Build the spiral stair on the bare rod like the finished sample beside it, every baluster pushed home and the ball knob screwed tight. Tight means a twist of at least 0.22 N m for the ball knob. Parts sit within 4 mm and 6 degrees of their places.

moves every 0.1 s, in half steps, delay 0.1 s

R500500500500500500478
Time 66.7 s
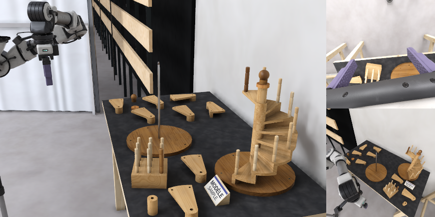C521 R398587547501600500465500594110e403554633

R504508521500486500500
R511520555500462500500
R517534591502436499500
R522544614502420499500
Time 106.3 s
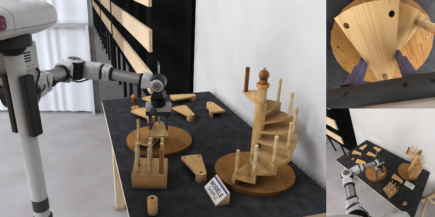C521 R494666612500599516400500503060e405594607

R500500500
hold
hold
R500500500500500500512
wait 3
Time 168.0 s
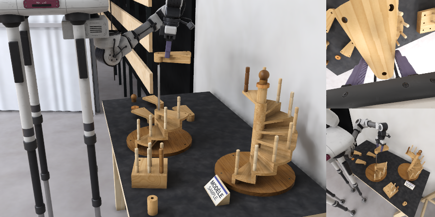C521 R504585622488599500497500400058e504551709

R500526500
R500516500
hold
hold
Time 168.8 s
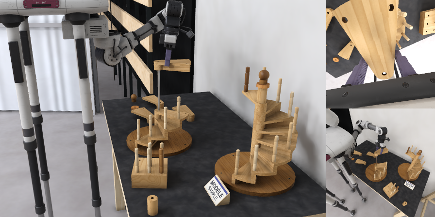C521 R504596622488599501497500400058e505556710

R500604500
R500606500
R500606500
R500608500
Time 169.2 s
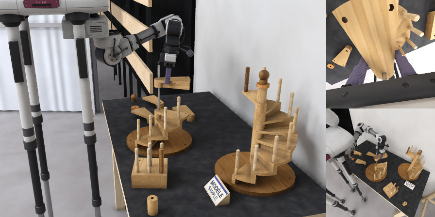C521 R504617622486599500497500400058e509566712

R500606500
R500590500e510540501
R500566500
R498554501
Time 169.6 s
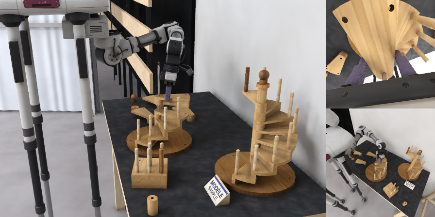C521 R504635622486599500497500400058e511574712

R498530501
R498508501
hold
hold
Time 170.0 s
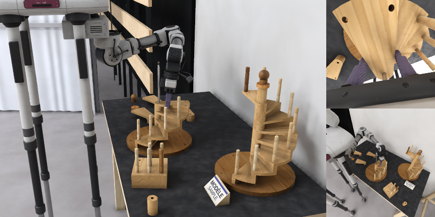C521 R504640622487599500497500400058e511576712

R498500501500500496514
hold
hold
hold
hold
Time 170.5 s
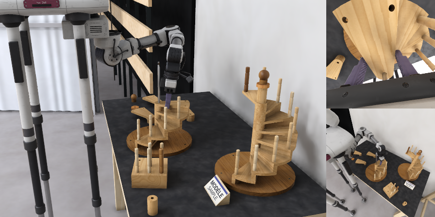C521 R504640622487599500498500400072e511575712

hold
R497482499
R497452495
R495428470
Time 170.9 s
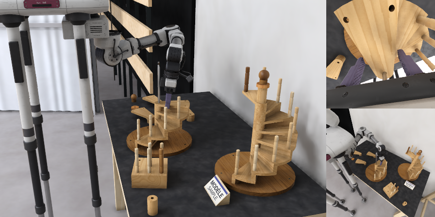C521 R504637622487599500497500400072e511574712

R490424433
R485434401
R484444385
R487456385
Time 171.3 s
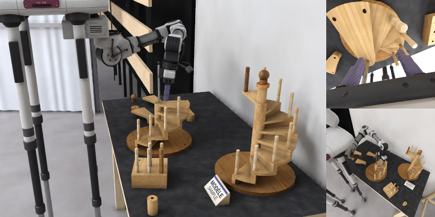C521 R502624605488599500497500400072e516566695

R488462392500500500500e522482389
R491472418
R497484457
hold
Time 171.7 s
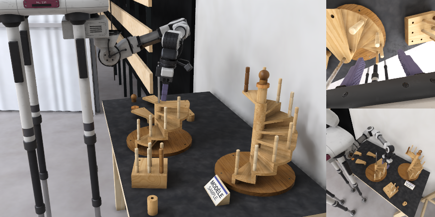C521 R500619588488599501497500400072e519563678

R501500502
hold
hold
hold
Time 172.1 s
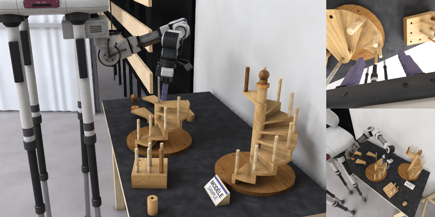C521 R500619589488599500497500400072e519563678

B497499502
B489496509
B476491519
B463485529
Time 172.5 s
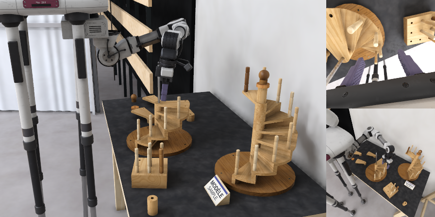C521 R499619589488599500499500400072e515563679

B452480538
B444477544
B439475549
B437474550
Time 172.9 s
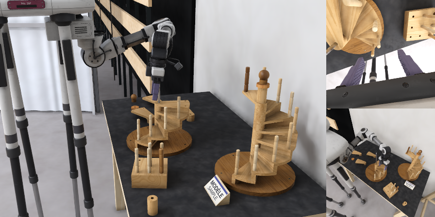C521 R486619590488599498511500401072e493563682

B438473550
B442475547
B449478542
B458483535
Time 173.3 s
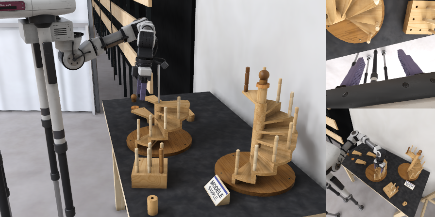C521 R473618590489599497524500403072e468563681

B468487526
B481493515
hold
hold
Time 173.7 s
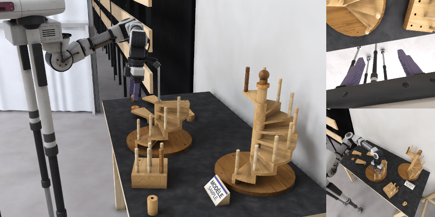C521 R468618589489599496529500404072e458563680

hold
hold
hold
hold
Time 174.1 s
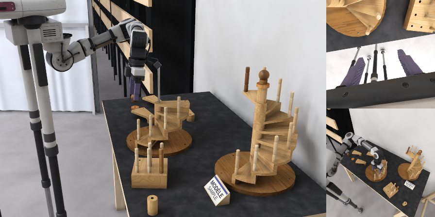C521 R469618590489599496529500404072e459563681

hold
R514512465501496497462
R525524427501490494500
R539536393503486493500
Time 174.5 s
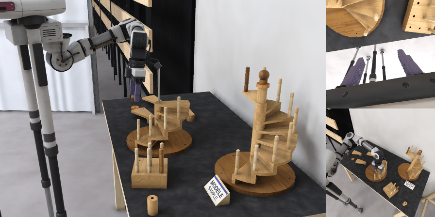C521 R471621583490599496531500405072e461563674

R544542380504484491500
R547544373504484491500
R546546371502482489500
R546548374504482491500
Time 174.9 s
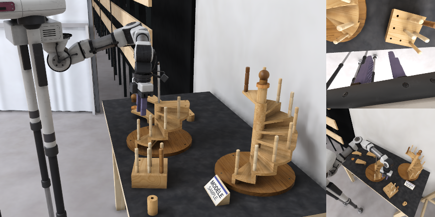C521 R480629559496600498542500409034e467565649

R542552383504484491500
R530560417502488492500
R517564456
R508544486
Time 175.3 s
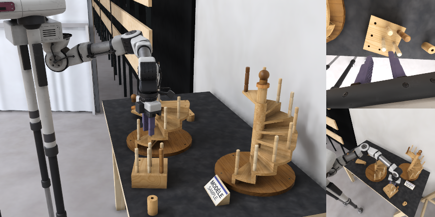C521 R486640542500600500550500413034e468572629

R502518496
hold
hold
hold
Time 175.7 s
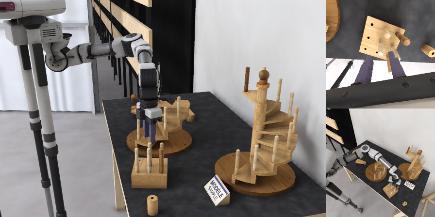C521 R487642541501600500550499413034e468573629

hold
hold
R501500502
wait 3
R500530500
R499556498
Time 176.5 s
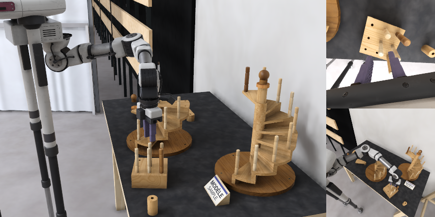C521 R487642541501600500550499413034e468574629

R499570498
R501556497
R500534500
R500512500
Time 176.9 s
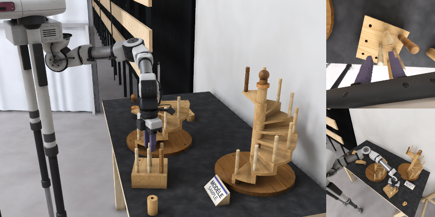C521 R487655541501600500550500413034e469580628

hold
hold
R500500500500500500466
hold
hold
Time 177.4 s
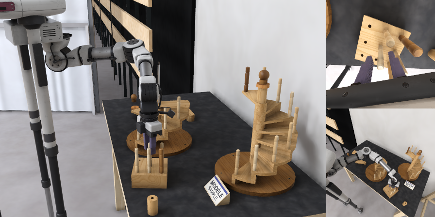C521 R487655541501600500550499413029e469580628

hold
hold
hold
R500480500
R500444500
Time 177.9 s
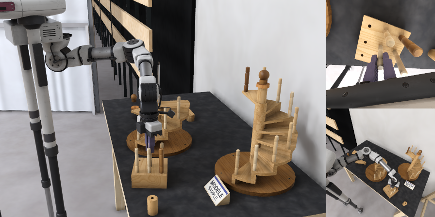C521 R487655541501600500550499413012e469579628

R509408506
R523388518
R549396540
R575422562
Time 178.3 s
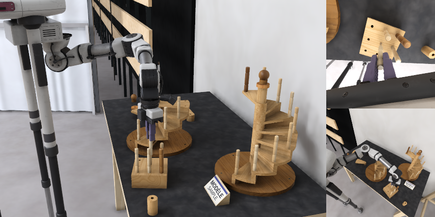C521 R490637544501600499550499413012e468569632

R593444576
R600450583
R593448590
R583448597
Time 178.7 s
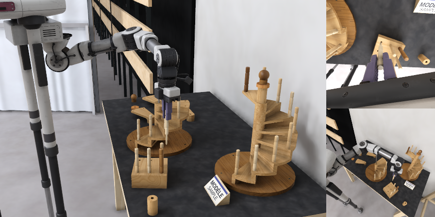C521 R508625559500600499549499413012e468566641

R569448605
R556448614
R539448622e486482580
R525448626
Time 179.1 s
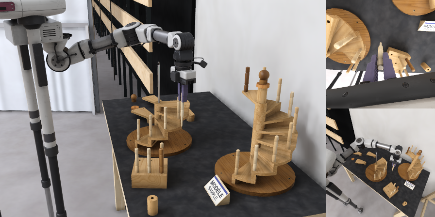C521 R521615580501600499549499413012e466562655

R516450627
R512450627
R509470608
R505502575
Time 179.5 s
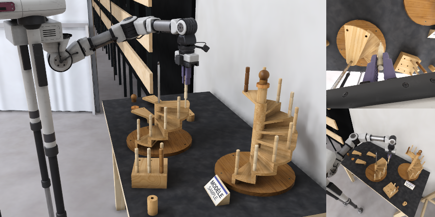C521 R524604606501600500549499413012e460558671

R502524541
hold
hold
hold
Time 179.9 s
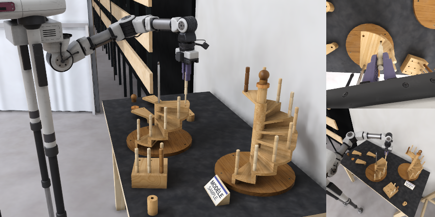C521 R524607613501600500549499413012e459559675

hold
R502508499
R501518497501500497500
R501524497
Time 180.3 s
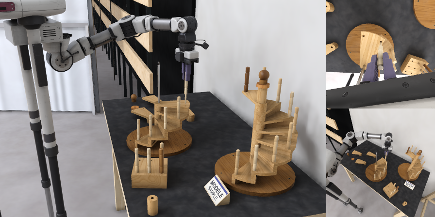C521 R525608613501600500549500413012e459560675

R500528500
R501536502
R501546502
R501542502
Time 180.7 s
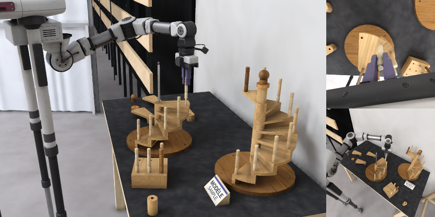C521 R525614613502600500549499413012e460563677

R500534500
R500524500
R499520498
R500510500
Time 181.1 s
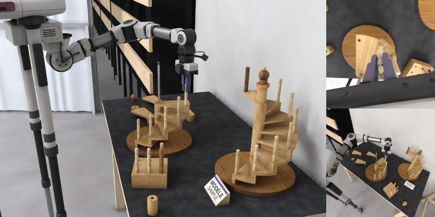C521 R525621613502600500549499413012e460565677

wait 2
R500504500500500500540
R500504500500500500540
R500504500500500500540
R500504500500500500540
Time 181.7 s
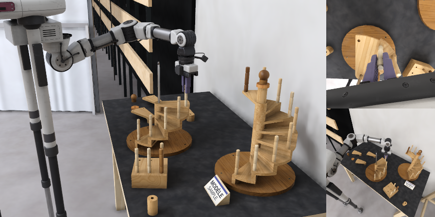C521 R525621613502600501549499413015e460565677

R500504500500500500540
R500500500500500500540
R500498500500500500540
R500498500500500500536
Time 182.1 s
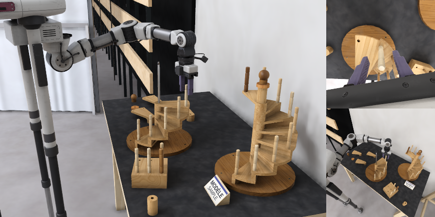C521 R525622613502600501549499413056e460565677

hold
R500500500
hold
hold
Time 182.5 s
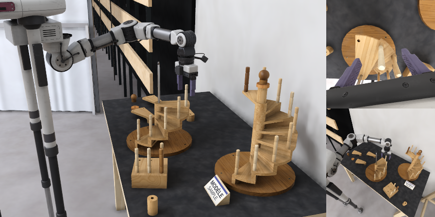C521 R525621613502600501549499413088e460565677

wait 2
R500498500
hold
R500480500
R500450500
R491428515498492501500
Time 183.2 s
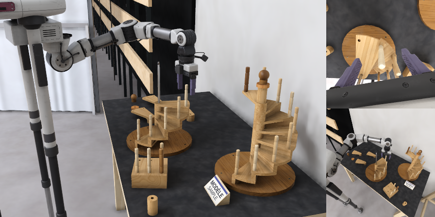C521 R525617613502600501549499413088e460563677

R470428545499476503500
R452452578498460504500
R438488596498450504500e442494596
R433524604496446505500e439526610
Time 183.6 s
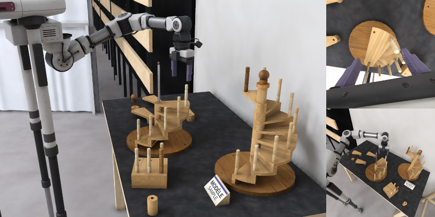C521 R516607626501600499568499427088e451557689

R434548601494444506500e434536608
R438562596493442504500
R437570592495442503500
R441576590495444503500
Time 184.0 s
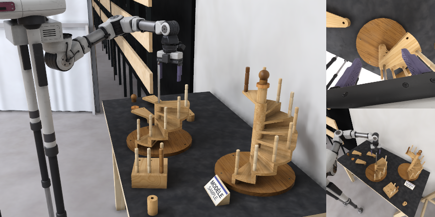C521 R504619645500600496591498459088e437563709

R442578589495444503500
R444580587495444503500
R443580586495446503500
R445580585494446502500
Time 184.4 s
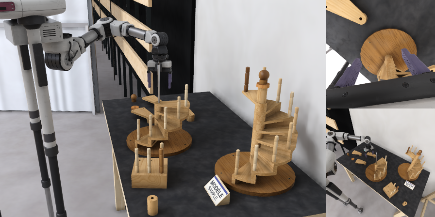C521 R492635663500600492600499496088e420568722

R448580585494446499500
R446580586494444499500
R446580586494446499500e409520532
R448582585494448499500e412522525
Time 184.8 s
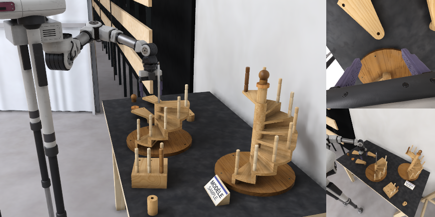C521 R482651680505599488594499534088e402573730

R452582580496450498500e420530520
R461580562497460499500
R478574536497476499500
R491556515
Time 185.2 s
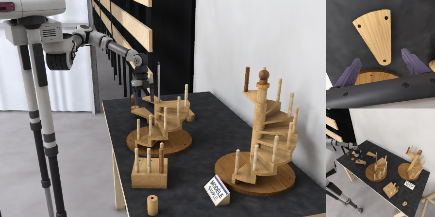C521 R474667693509599488581500558088e390580733

R498528504
R500506500502500499500
hold
hold
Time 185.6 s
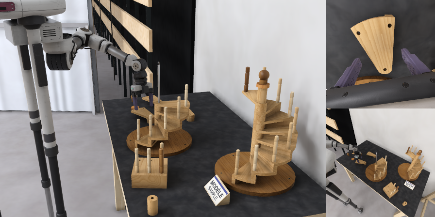C521 R474670693510599488581499559088e390582733

R512520485
R521540470
R521552470
R511546484
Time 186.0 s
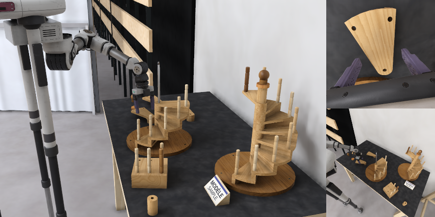C521 R477677689510599488581499559088e396586733

R504528495500500500500
hold
hold
hold
R500500500500500500460
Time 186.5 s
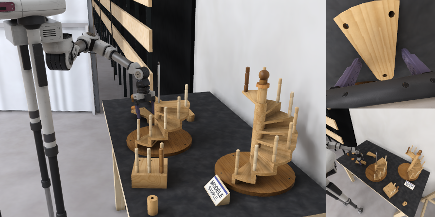C521 R477680689510599488581499559088e397588733

R500500500500500500460
R500500500500500500460
hold
R500500500500500500460
R500500500500500500460
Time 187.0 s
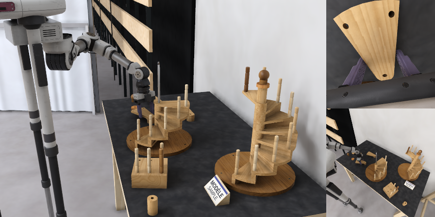C521 R477680689510599488581499559061e397588733

R500500500500500500490
R500500500500500500490
R502478499500500500490
R501440497500502500500
R505400492500506500500
R508374483500516500500
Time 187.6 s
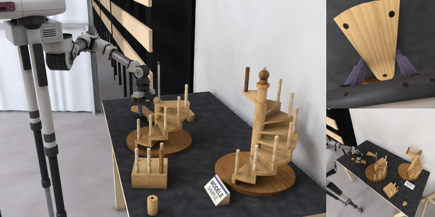C521 R477673688510599488581499558061e396582733

R515366467500528500500
R520368454500540500500
R526374441500550500500
R531378433500558500500e553462478
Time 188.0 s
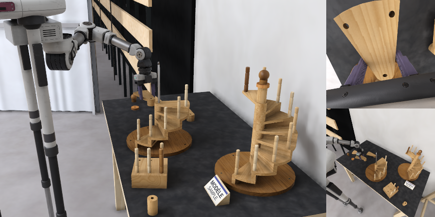C521 R480647681507599486592499540061e399569730

R532382428500564500500e565474475
R533384425498564501500e571472469
R531384426498564501500e574468463
R532382428500564500500e575462455
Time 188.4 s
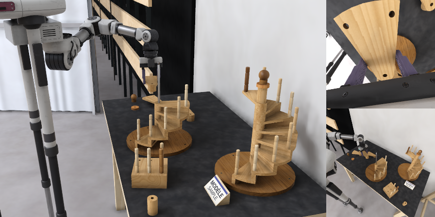C521 R486623666500599485600499497061e413563724

R532384428500564500500e578464448
R534384426500564500500e581468441
R535386424500566500500
R535388421500566500500
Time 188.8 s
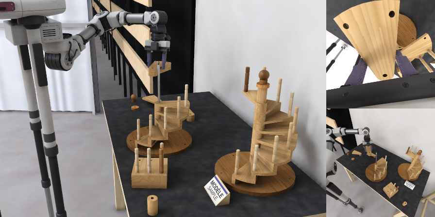C521 R493600652493599486589500454061e429556712

R539396416500564500500
R542406409500564500500
R539440416501556497500
R531486433501542497500
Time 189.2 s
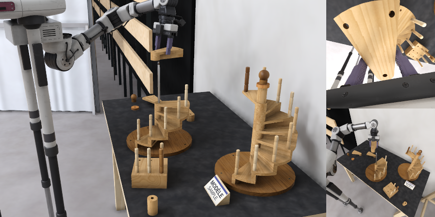C521 R501579635487599491560500420061e444550694

R519516462500524500500
R509518485
R503508498499502498500
R500502500
